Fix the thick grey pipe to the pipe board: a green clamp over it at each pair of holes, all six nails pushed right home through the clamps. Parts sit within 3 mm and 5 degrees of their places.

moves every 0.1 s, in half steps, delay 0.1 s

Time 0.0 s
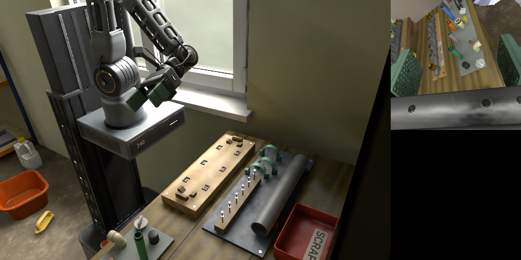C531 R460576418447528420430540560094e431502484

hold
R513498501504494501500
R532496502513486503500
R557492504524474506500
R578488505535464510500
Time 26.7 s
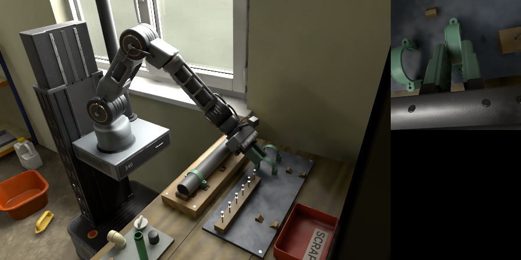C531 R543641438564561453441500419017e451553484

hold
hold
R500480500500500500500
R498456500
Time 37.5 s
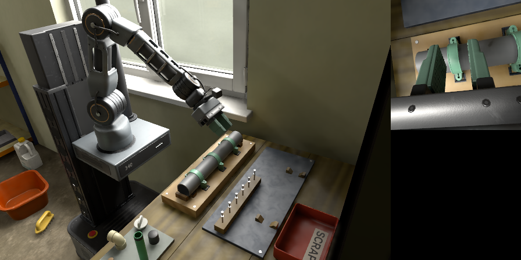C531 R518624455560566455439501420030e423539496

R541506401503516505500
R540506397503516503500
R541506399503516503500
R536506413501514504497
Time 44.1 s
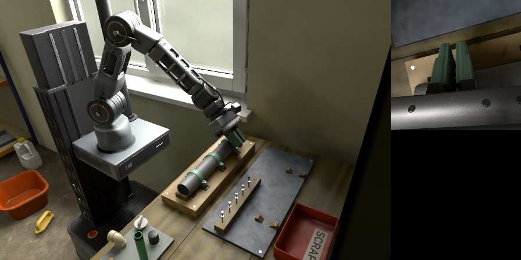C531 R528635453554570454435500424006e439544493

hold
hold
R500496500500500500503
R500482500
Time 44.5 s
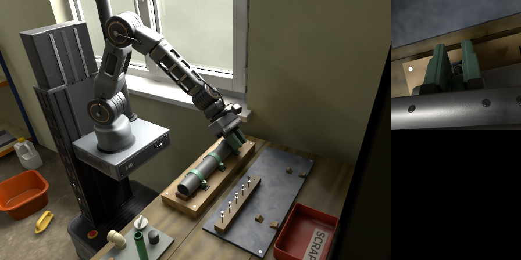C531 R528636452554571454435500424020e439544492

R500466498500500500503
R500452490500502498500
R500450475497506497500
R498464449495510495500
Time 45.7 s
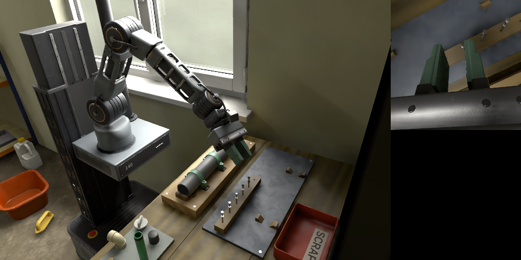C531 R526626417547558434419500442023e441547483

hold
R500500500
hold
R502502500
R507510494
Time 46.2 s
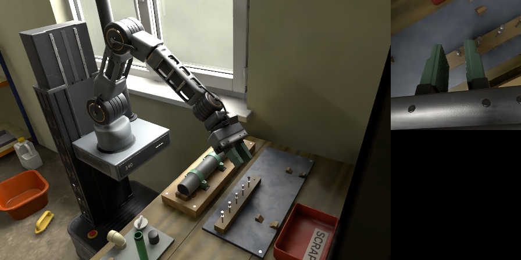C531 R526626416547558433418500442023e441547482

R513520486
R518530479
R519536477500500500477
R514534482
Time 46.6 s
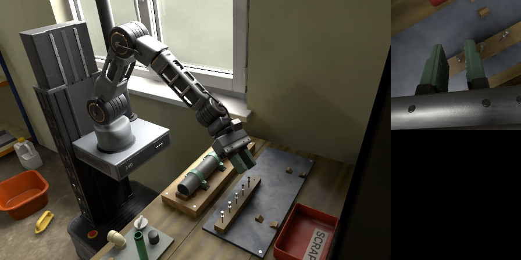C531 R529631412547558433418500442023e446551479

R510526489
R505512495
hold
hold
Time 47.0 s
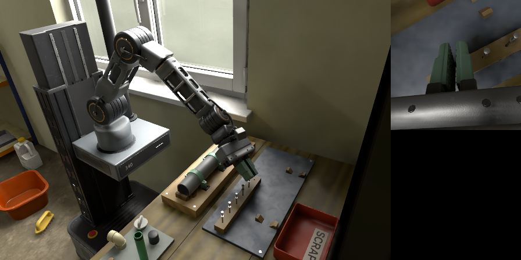C531 R530635410547557433418500442006e448553477

hold
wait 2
R500482500
R500460502
R499432504
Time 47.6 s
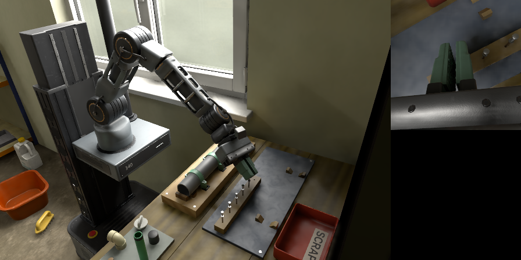C531 R530631410547558433418500442006e447552478

R497420513500498500500
R492424535498494500500
R488442561498488500500
R484470584500486500500
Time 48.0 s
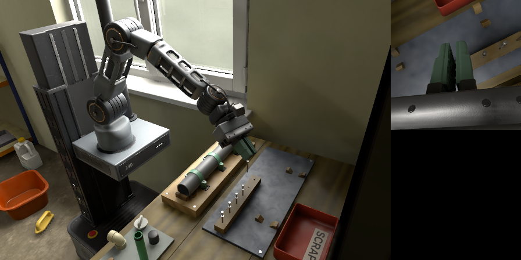C531 R529616418550557435421499439006e438545485

R481490599502482500500
R478500604500482500500
R479502606500482500500
R479502606500480500500
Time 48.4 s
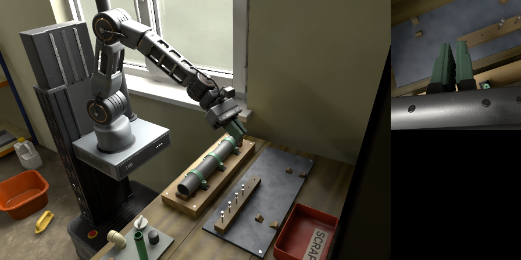C531 R525615439558557442429500429006e429540493

R479502606502480501500
R480502602502482501500
R480502596500484500500
R486502576500486500500
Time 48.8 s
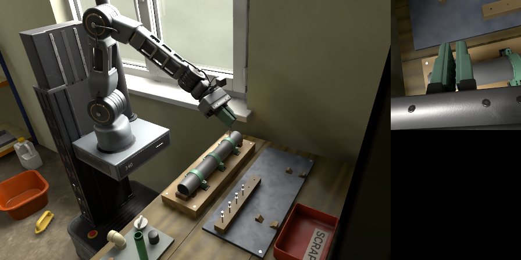C531 R521615460565557450439500421006e419538499

R490502552500490500500
R496502526
hold
hold
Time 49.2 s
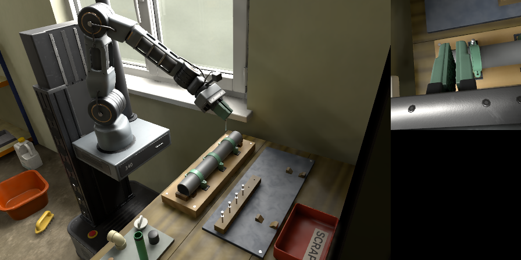C531 R520615467567557453443500418006e417537500

hold
R490506494
R480512486
R474520480
R474526480
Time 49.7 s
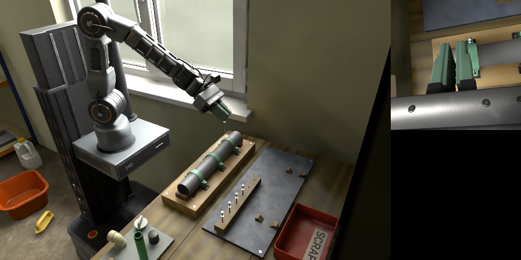C531 R517616466567557453443500418006e416537500

R482528486
R492526494
R498522499
R500520500
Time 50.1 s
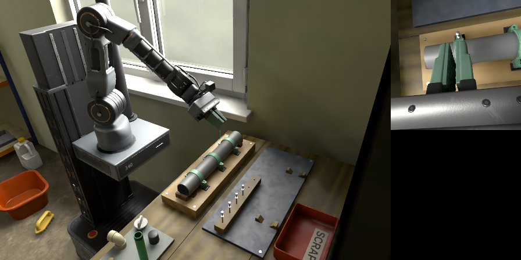C531 R514622463567557453443500418006e418538499

R500518500
R500518500
hold
hold
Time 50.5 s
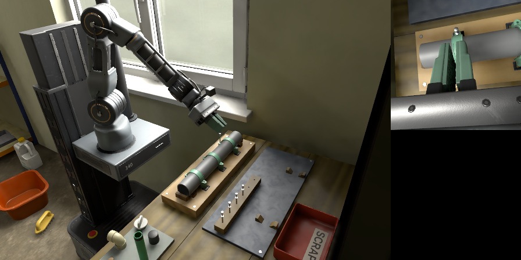C531 R514626463567557453443500418006e420538499

hold
R500510500
R500520500
R500532498
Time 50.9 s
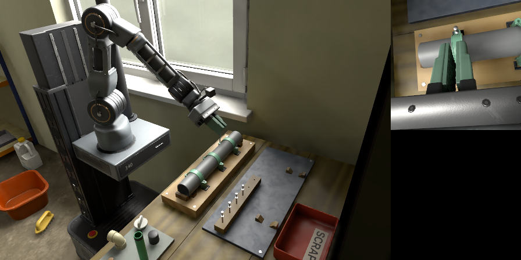C531 R514627463567557453443500418006e422538498

R500538498
R500532500
R500522500
R500514500
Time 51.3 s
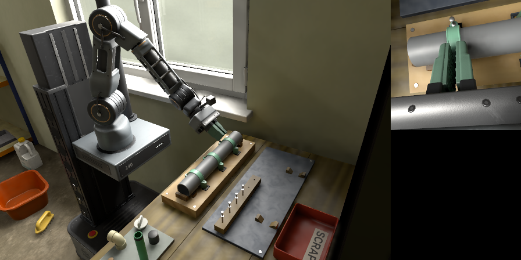C531 R514634463567557453443500418006e427540497

R501512498500500502500
hold
R503512497
hold
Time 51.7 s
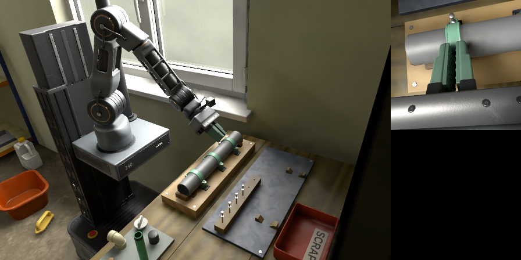C531 R514634464568557453443500418006e428540497

hold
R503508497500500502510
R503506495500500502511
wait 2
R503502497
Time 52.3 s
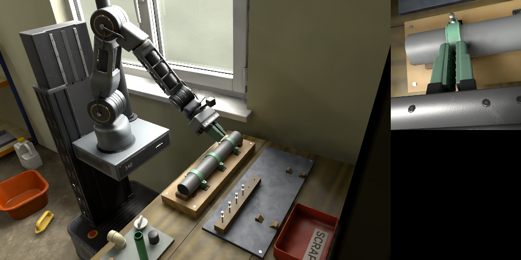C531 R514635463567558453443500418014e428540497

R500494500500500500503
R500478500
R501458498500500500503
R502448483502502500500
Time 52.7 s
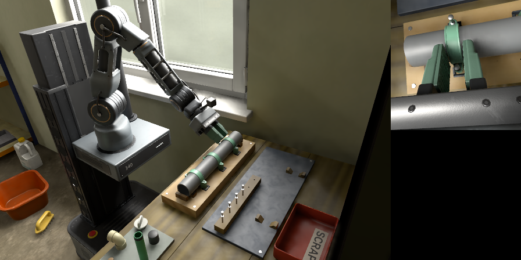C531 R514632463567558453443500418023e424539498

R504454460502506501500
R507472430505510505500
R510492407506514507500
R510504392506516509500
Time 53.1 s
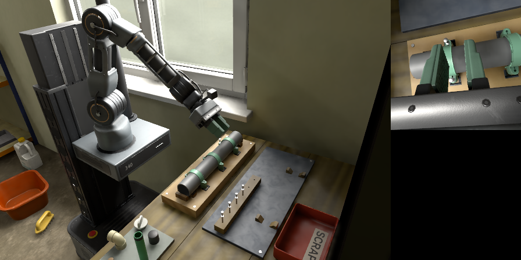C531 R515624452563560451439501421023e423539496

R511504388506516507500
R510502390508516506500
R511502394506518507500
R510502401506516507500
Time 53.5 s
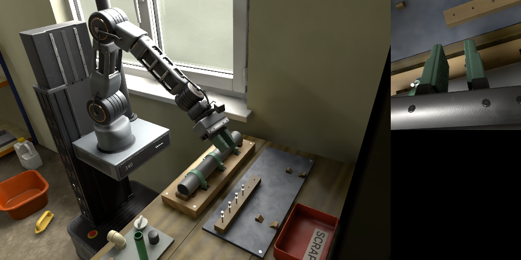C531 R517625429554566448430501429023e431542487

R508502409504514507500
R505500429503510505500
R504500450503508503500
R503500472
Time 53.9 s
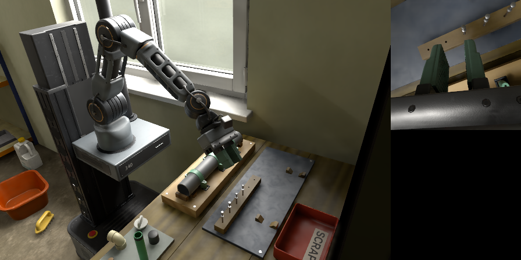C531 R518626412546570446424500435023e436546480

R501500489
hold
hold
R510510489
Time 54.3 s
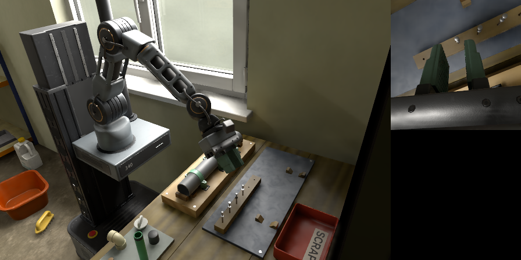C531 R519626410545571446423500436023e437546480

R521520478
R529532468
R531534466500500500477
R524534471
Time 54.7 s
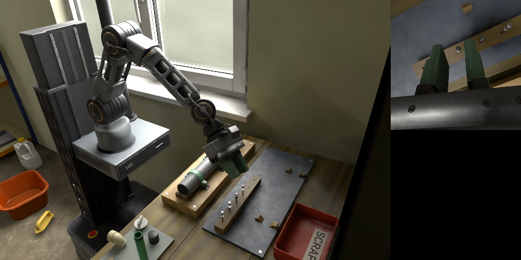C531 R523631405545571446423500436023e443551474

R516528482
R506514492
R501506498
hold
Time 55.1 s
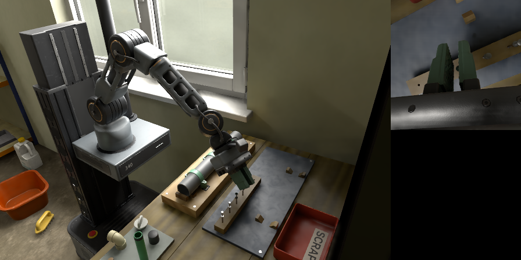C531 R526636402545571446423500436007e446554472

hold
hold
hold
R500482500
R500460500
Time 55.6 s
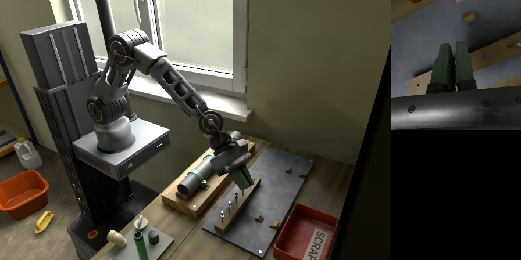C531 R526635402545571446423500436006e445554472

R499436504
R497428513
R493438537500498500500
R487460563500496500500
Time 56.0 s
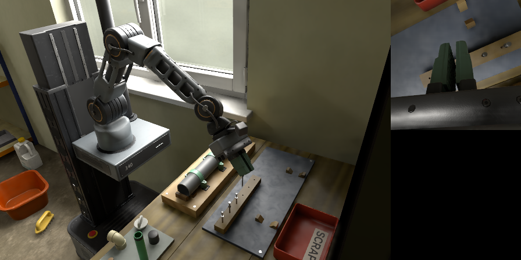C531 R525621405545571446423500436006e440549477

R482480585500496500500
R481494597500494500500
R481502599500494500500
R482504593500494502500
